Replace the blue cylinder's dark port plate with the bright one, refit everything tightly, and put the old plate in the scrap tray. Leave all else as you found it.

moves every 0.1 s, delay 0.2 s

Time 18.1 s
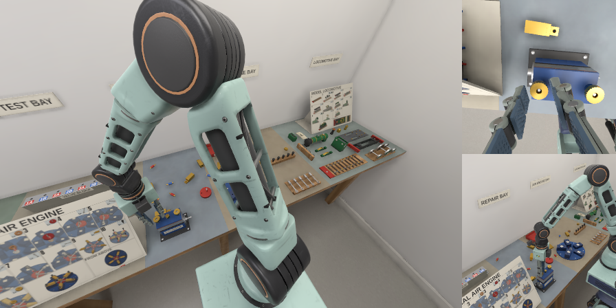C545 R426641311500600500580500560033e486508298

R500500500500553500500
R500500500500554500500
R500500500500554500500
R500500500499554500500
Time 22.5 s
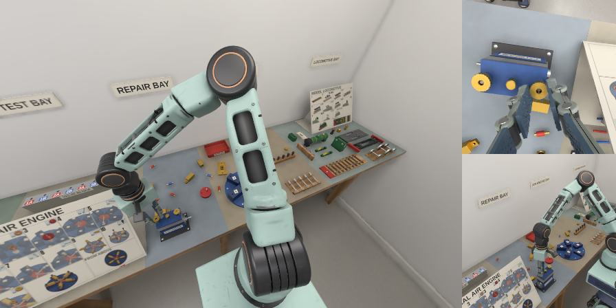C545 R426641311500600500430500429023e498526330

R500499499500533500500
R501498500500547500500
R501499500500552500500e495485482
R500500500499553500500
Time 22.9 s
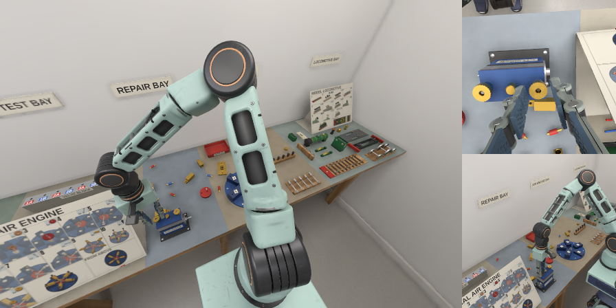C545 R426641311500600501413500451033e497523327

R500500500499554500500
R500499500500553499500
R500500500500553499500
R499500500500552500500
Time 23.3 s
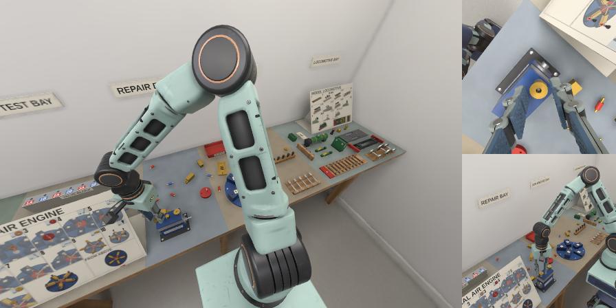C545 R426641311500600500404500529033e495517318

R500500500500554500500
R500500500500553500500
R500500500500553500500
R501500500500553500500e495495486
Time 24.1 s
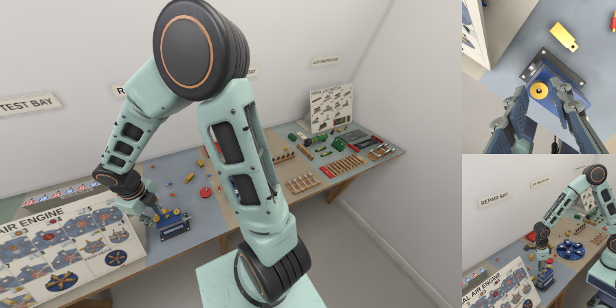C545 R426641311500600500542500591033e488509301

R500500500500553500500
R500500500500553500500
R500500500500553500500
R501500500500553500500
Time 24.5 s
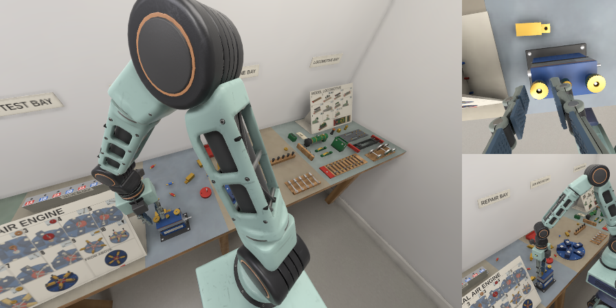C545 R426641311500600500595500533033e485508295

R500500500500553500500
R500500500500553500500
R500500500500552500500e497500492
R500500500500553499500
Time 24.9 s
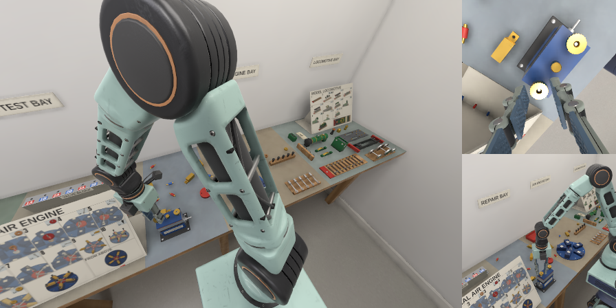C545 R426641311500600500589500454033e483507290

R500500500500554499500
R499501500500549500500
R500502500500534500500
R501502500500515500484
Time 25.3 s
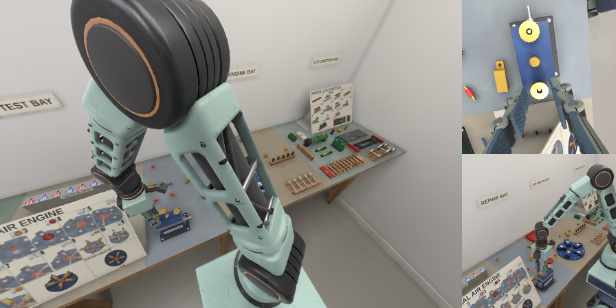C545 R426641311500600500529500404033e481507286

R500501500500498500500
R500500500500483500500
R500500500500466500500
R500500500500453500500
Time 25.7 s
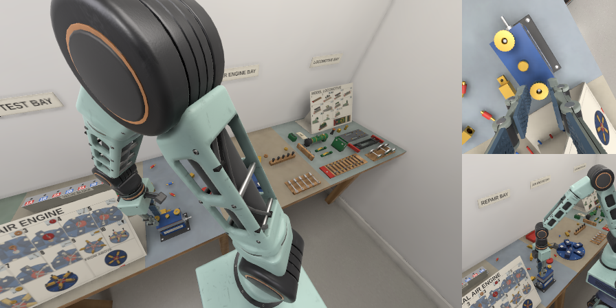C545 R426641311500600500514500401024e481507286

R500500500500447501491
R500500500500446501500
R500500500500446501500
R500500500501446500500e506501514
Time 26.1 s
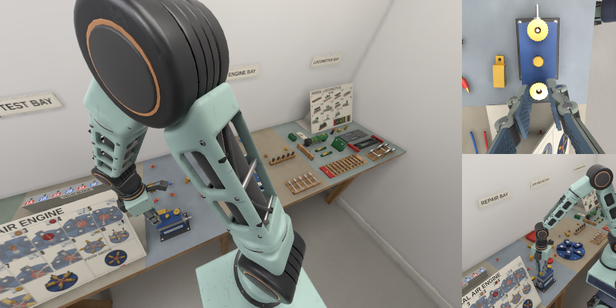C545 R426641311500600500567500426023e482507289

R500500500500446501500
R500500501500446501500
R500500501500446500500
R500500500500446500500
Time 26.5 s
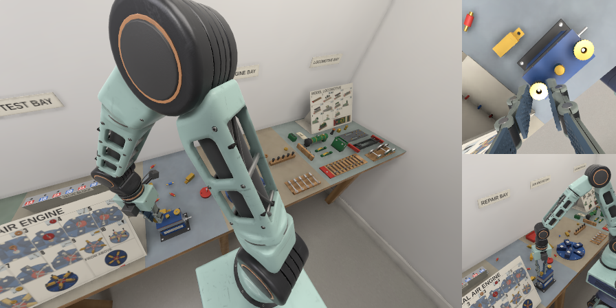C545 R426641311500600500600500498023e485508295

R500500500500445500500
R499500500500445500500
R499500500500446500500
R499500500500447500500
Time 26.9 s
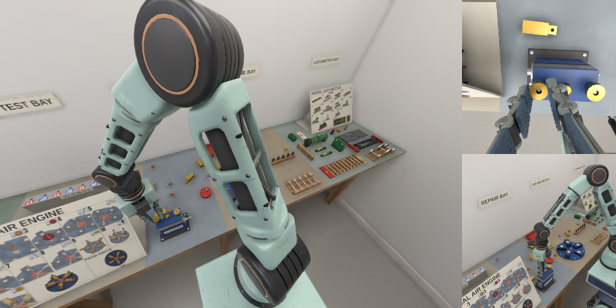C545 R426641311500600500561500579023e487510301

R499500500500446500500
R499500500500446500500e508507519
R499500500499446500500
R499499500499446501500
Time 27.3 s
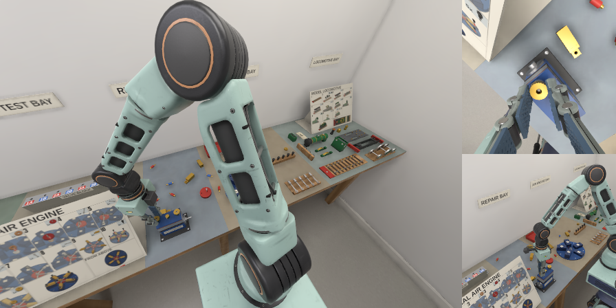C545 R426641311501600500485500599023e490512308

R500499500499446501500
R499499500500446500500
R500499500500446500500
R500499500500446500500e508514523
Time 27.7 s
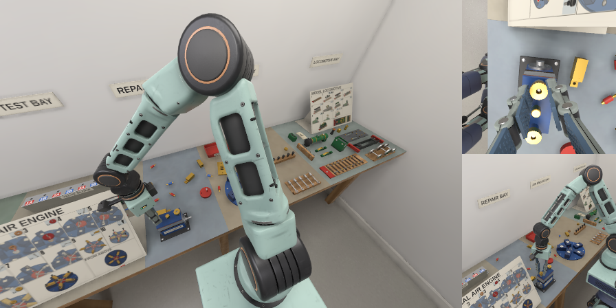C545 R426641311500600500418500557023e493516316

R500499500499446500500
R500499500499446500500
R500499500500447501500
R500499500500450501500
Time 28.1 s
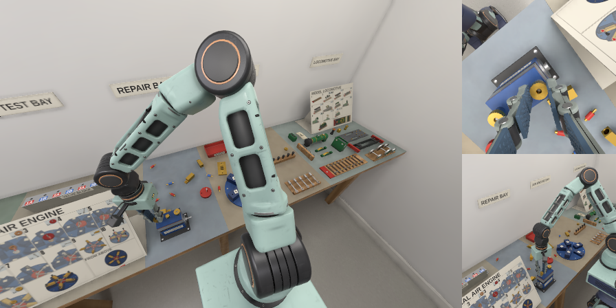C545 R426641311501600500402501479023e497522326

R500499500500469500500
R500499500499489500500
hold
hold
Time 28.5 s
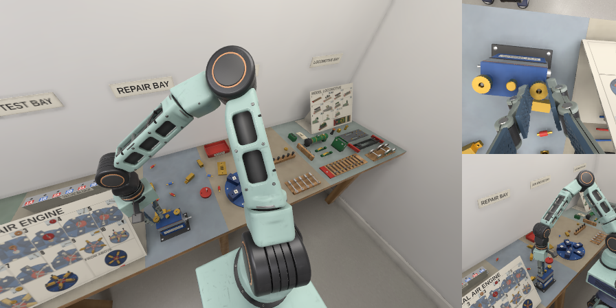C545 R426641311500600501430501429023e498527331

R500499500500509500510
R500498500500519500500
R500497500500534500500e499489488
R501498500500547500500
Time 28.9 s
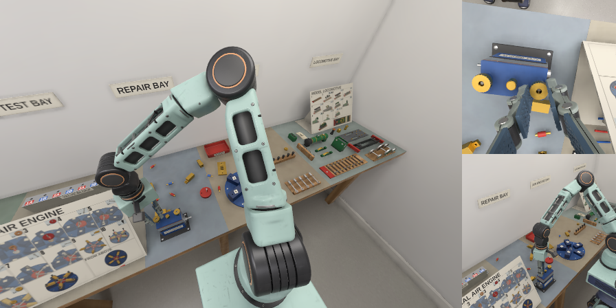C545 R426641311500600500427500432023e498526330

R500499500500552500500
R500500499500553500500
R500500500500553500500
R500500500500553500500
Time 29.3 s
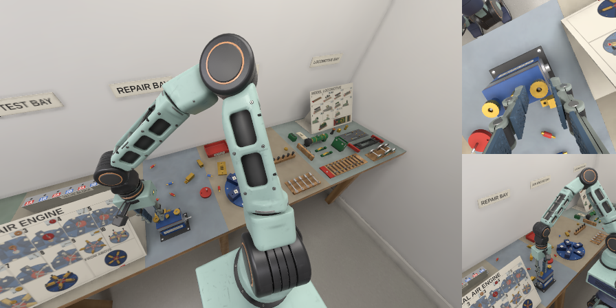C545 R426640311500600500400500499033e496518321

R500500500500554500500e493490482
R500500500500553500500
R500500500500553499500
R500500500500554499500
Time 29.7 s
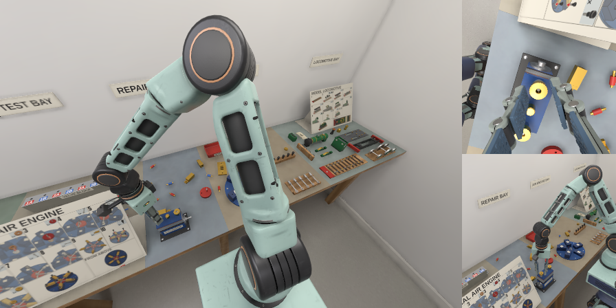C545 R426640311500600500423500564033e493514314

R500500500500553500500
R500500500500552500500
R501500500500553500500
R500499500500554500500
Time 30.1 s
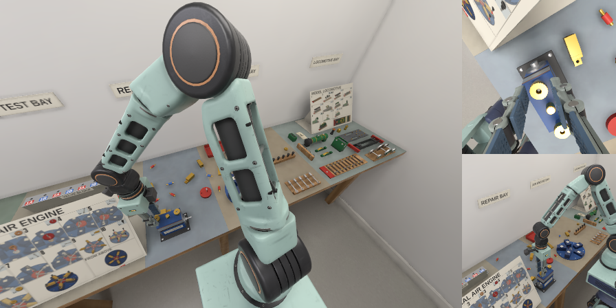C545 R426640311500600500502500600033e489510304

R500500500500553500500
R500500500500553500500e496497490
R500500500500554500500
R500500500500553500500
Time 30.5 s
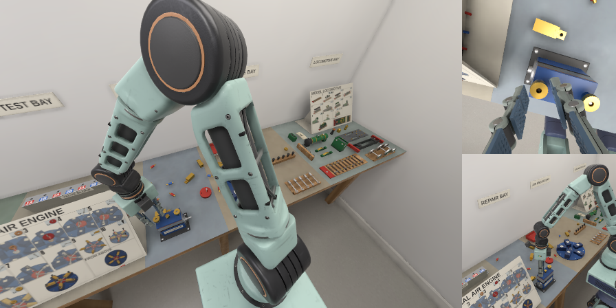C545 R426640311500600500567500575033e487509299

R500500500500553500500
R500500500500553500500
R500500500500554500500
R500500500500554500500
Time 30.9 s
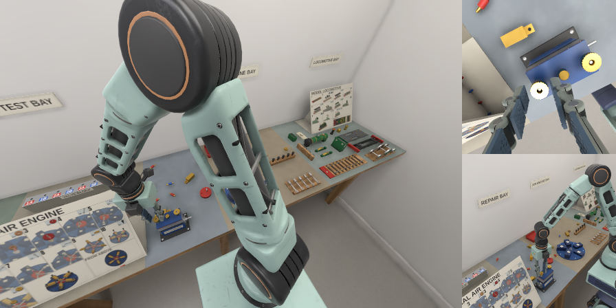C545 R426640311500600500600500504033e485508294

R500500500500553500500
R500500500500553499500
R500501500500554499500
R500502500500550500500
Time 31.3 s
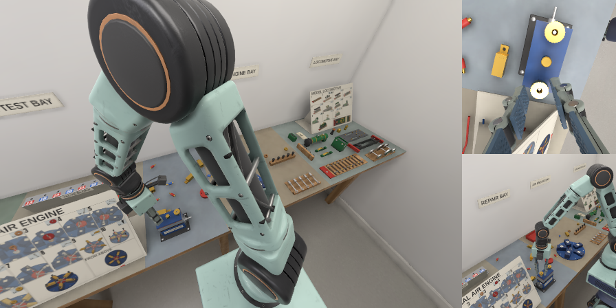C545 R426640311499600500572500430033e483507289

R500502500500534500500
R500501500500515500484
R500501500500497500500
R501500500500483500500
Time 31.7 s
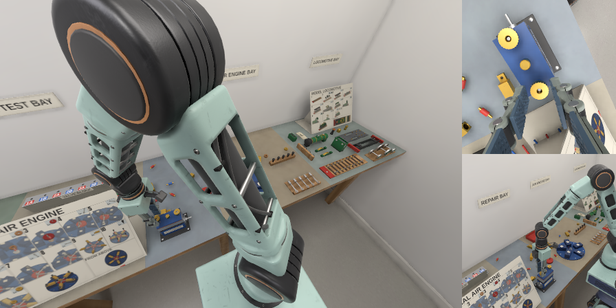C545 R426641311500600500509500400033e480507286

R501500500500467500500e505500509
R501500500500453500500
R500500501500447500492
R500500501500446500500
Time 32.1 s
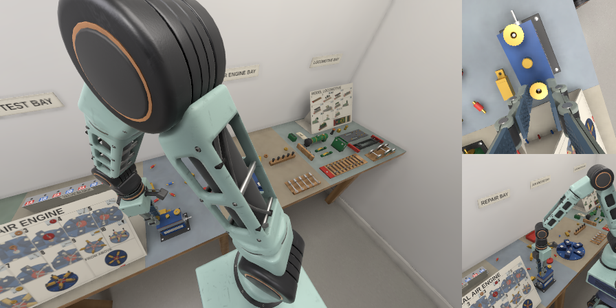C545 R426641311500600500542500409023e482507289

R500500501500445501500
R500500501500446501500
R500500501500447500500
R500500501500447500500
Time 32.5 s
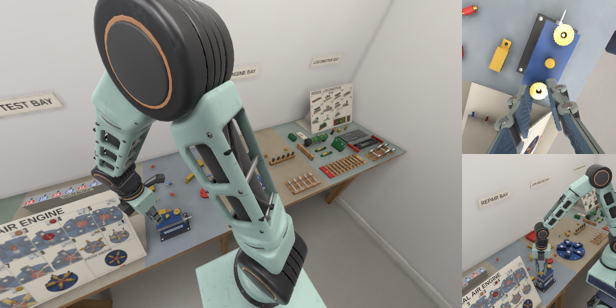C545 R426641311500600500595500469023e484508293

R500500501500446501500e507503515
R500500501500446501500
R499500501500446501500
R499500501500446500500
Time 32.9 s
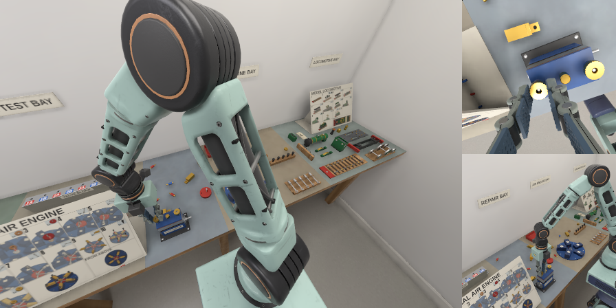C545 R426641311500600500592500538023e486508297

R499500501500446500500
R499500501500446501500
R499500500500446501500
R499499500500446500500e508508520
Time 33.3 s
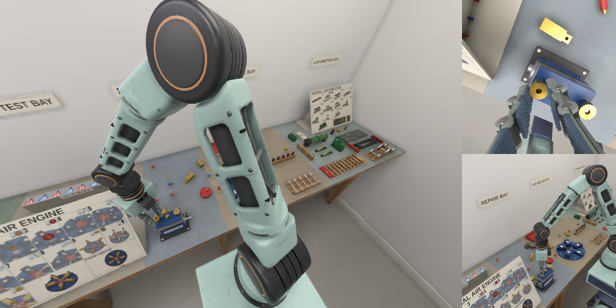C545 R426641311501600500535500594023e488510303

R499499500500446500500
R499499500499446501500
R499499500499446501500
R499499500500446500500
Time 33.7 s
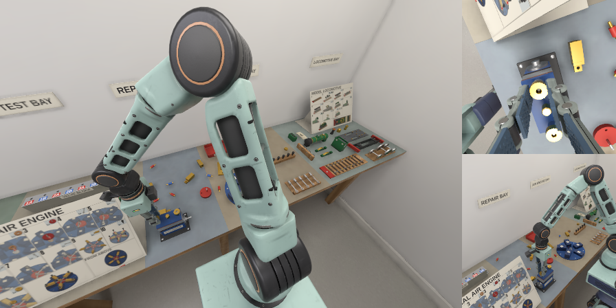C545 R426641311501600500447500585023e492514313

R499499499500446500500
R499499499500446500500
R500499499499446501500
R500499499499446500500e509518525
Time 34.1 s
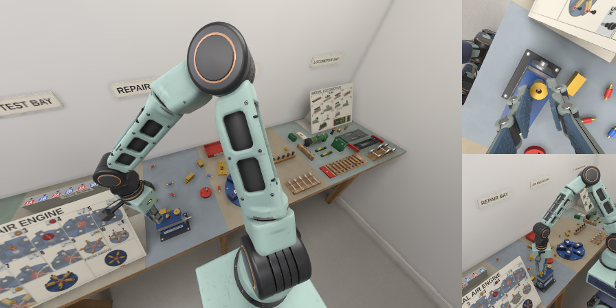C545 R426641311501600501402500520023e495519321

R500499499499447500500
R500499500499450500500
R500499500500469501500
R500499500500489501500
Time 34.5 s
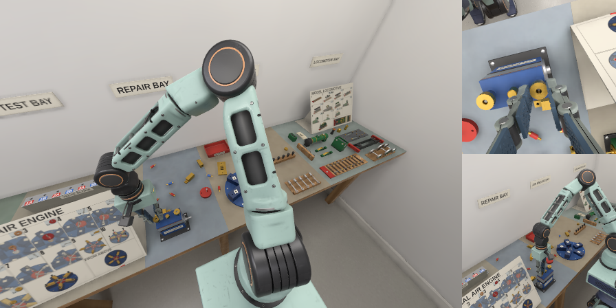C545 R426641311500600500413501451023e498524328

hold
hold
hold
hold
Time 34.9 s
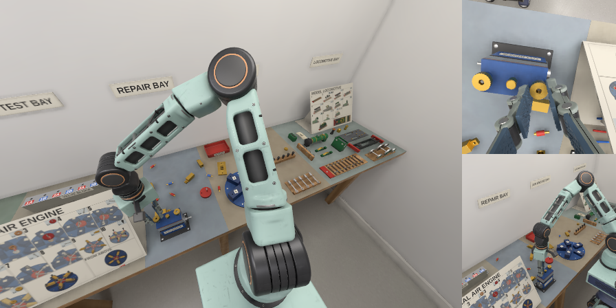C545 R426641311500600501430500428023e499527331

R500499500500509500510
R500498500500519500500
R500497499499534500500
R501498499499547500500
R501499500500552500500e494485481
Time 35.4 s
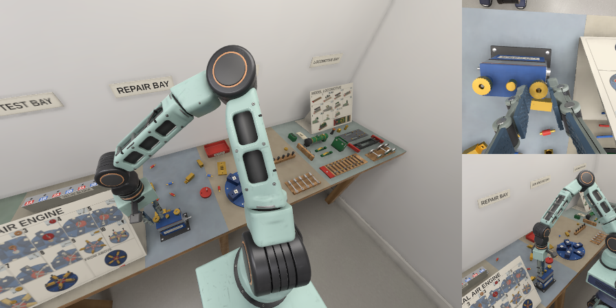C545 R426640311500600500417500444033e498524328

R500500500500553499500
R500500500500553499500
R500500500500553500500
R500500500500553500500
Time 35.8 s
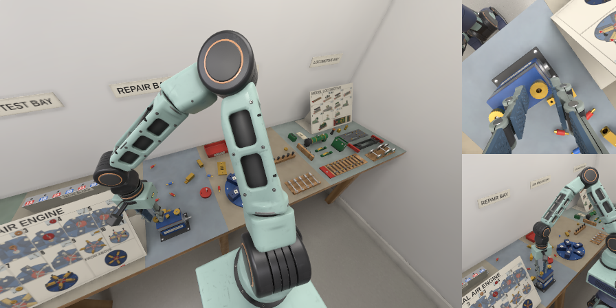C545 R426640311500600500402500519033e495517319

R500500500500553500500
R500500500500554500500
R500500500500553500500
R500500500500553500500e494494485
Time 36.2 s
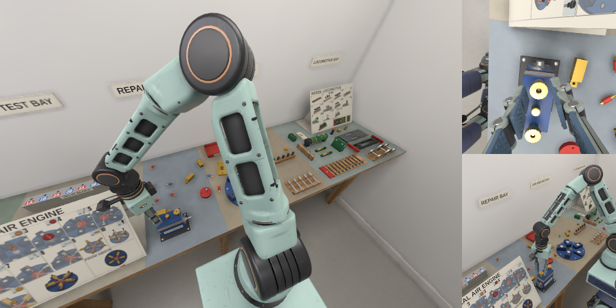C545 R426640311500600500438500578033e493513312

R500500500500552499500
R501500500500553499500
R500499500500553500500
R500500500500554500500
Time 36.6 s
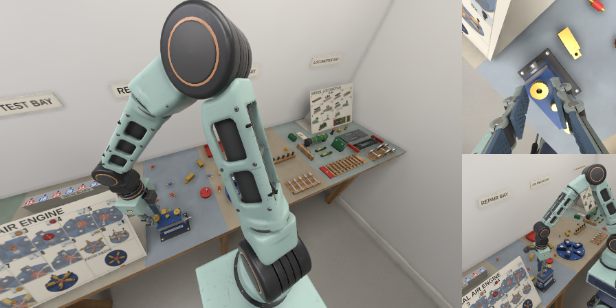C545 R426640311500600500513500599033e490511305

R500500500500553500500
R500500500500553500500
R500500500500553500500
R500500500500553500500
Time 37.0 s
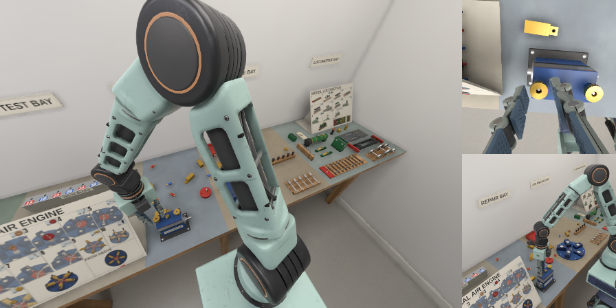C545 R426640311500600500586500551033e486508297

R500500500500553500500
R500500500500553500500e497499492
R500500500500553500500
R500500500500554499500
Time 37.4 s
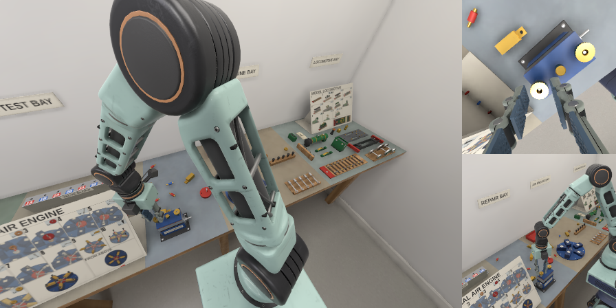C545 R426640311500600500596500473033e484507292

R500500500500553499500
R500501500500553500500
R500501500500549500500
R500502500500535500500
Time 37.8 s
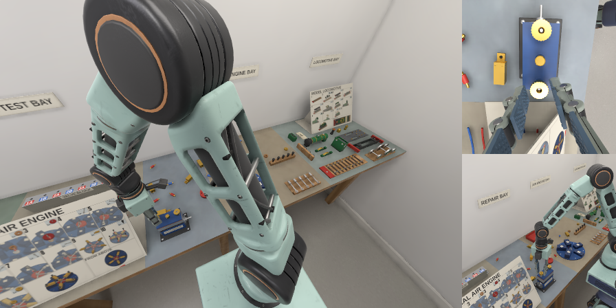C545 R426640311500600500548500412033e482507288

R500502500500516500484
R501501500500497500500
R500500500500483500500
R500500500500467500500
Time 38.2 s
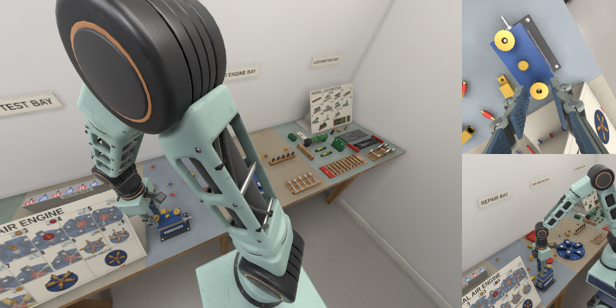C545 R426641311500600500508500400026e481507286

R500500500500453500500
R500500500500447500492
R500500500500445501500
R500500500500446501500e507501513
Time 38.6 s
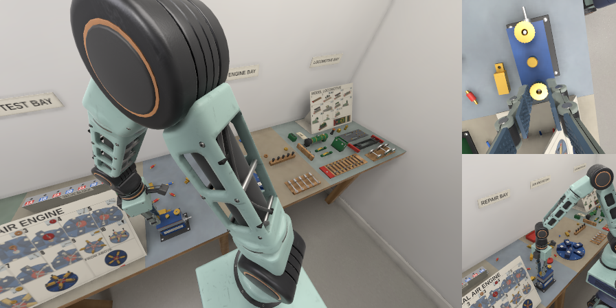C545 R426641311500600500559500420023e482507289

R500500500500446501500
R500500500500446500500
R500500500500446500500
R500500500500446501500
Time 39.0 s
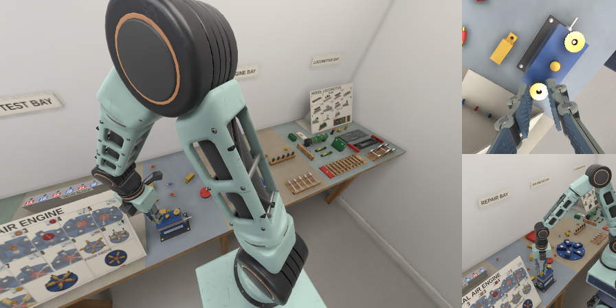C545 R426641311500600500599500488023e485508295

R500500500500446501500
R500500500500446500500e507504516
R500500500500447500500
R500500500500446500500
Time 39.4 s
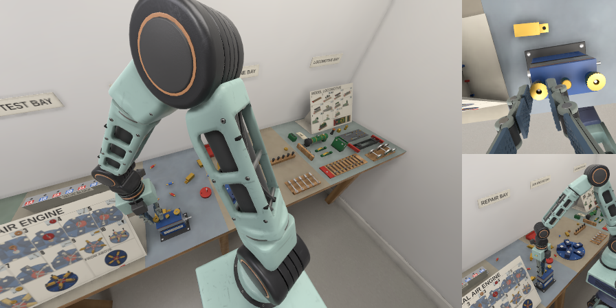C545 R426641311500600500576500565023e487509300

R500500500500446500500
R500500500499447500500
R500500500500446500500
R500500500500446500500
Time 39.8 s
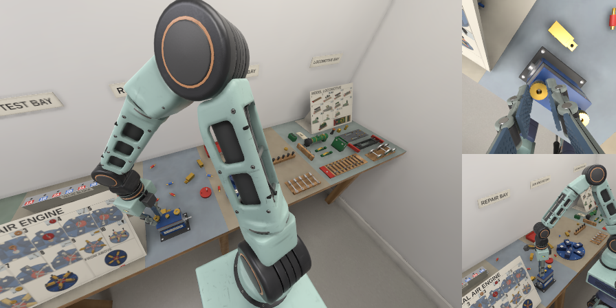C545 R426641311500600500506500600023e490511307

R500499500499446500500e508510522
R500499500499446500500
R500499500500446501500
R500499500500447500500
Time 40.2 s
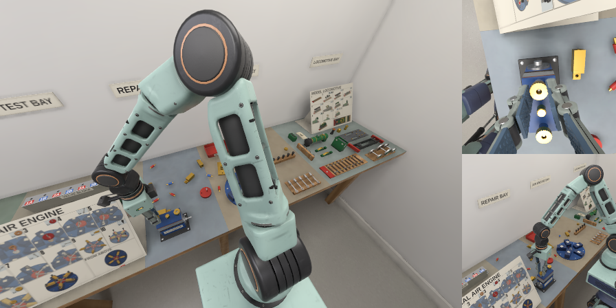C545 R426641311501600500431500572023e493515315

R500499500500447500500
R500499500500446500500e508516524
R500499500500446500500
R500500500500446500500
